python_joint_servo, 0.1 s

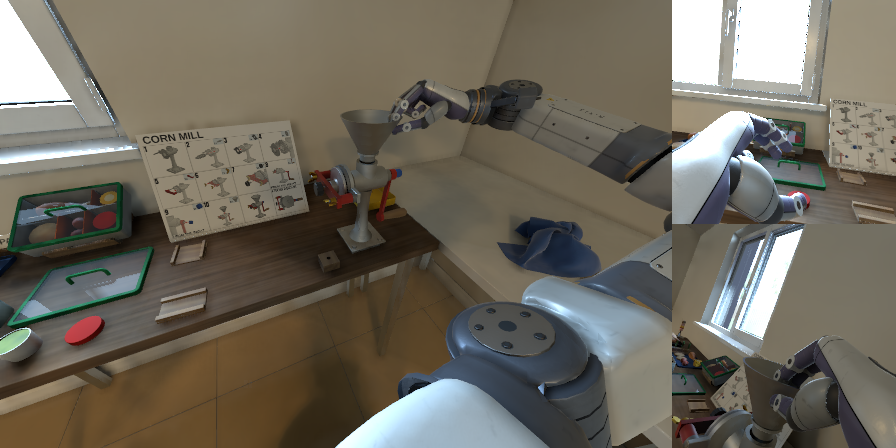R joints 59 115 -49 96 4 56 121, 412 -466 321, 46 64 -62, 62 26 74, 0, tips 16 40 123, 25 53 125, 6 51 126, -10 42 56, -22 42 51. L joints -53 67 52 141 55 -11 66, 440 264 160, 51 -72 -47, -80 -20 -57, 48, tips 15 -15 124, 24 -78 125, 6 -79 126, -10 -40 66, -21 -39 59. Torso joints 569. Head -40 38. Camera 116 -56 444, 60 -51 -61, -64 -76 0
right.servo_j([1.025, 2.009, -0.858, 1.680, 0.066, 0.982, 2.103])
right.gripper.move(0.000)
right.move_thumb(0.016, 0.040, 0.123)
right.move_index(0.025, 0.053, 0.125)
right.move_middle(0.006, 0.051, 0.126)
right.move_ring(-0.010, 0.042, 0.056)
right.move_little(-0.022, 0.042, 0.051)
left.servo_j([-0.933, 1.165, 0.912, 2.463, 0.959, -0.193, 1.158])
left.gripper.move(0.048)
left.move_thumb(0.015, -0.015, 0.124)
left.move_index(0.024, -0.078, 0.125)
left.move_middle(0.006, -0.079, 0.126)
left.move_ring(-0.010, -0.040, 0.066)
left.move_little(-0.021, -0.039, 0.059)
torso.move(0.569)
head.move(-0.701, 0.658)

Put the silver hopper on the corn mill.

right.servo_j([1.030, 2.010, -0.872, 1.683, 0.070, 0.981, 2.092])
right.move_thumb(0.020, 0.079, 0.101)
right.move_index(0.019, 0.033, 0.114)
right.move_middle(0.003, 0.029, 0.111)
right.move_ring(-0.010, 0.043, 0.056)
right.move_little(-0.021, 0.041, 0.052)
left.move_thumb(0.016, -0.015, 0.124)
head.move(-0.699, 0.658)
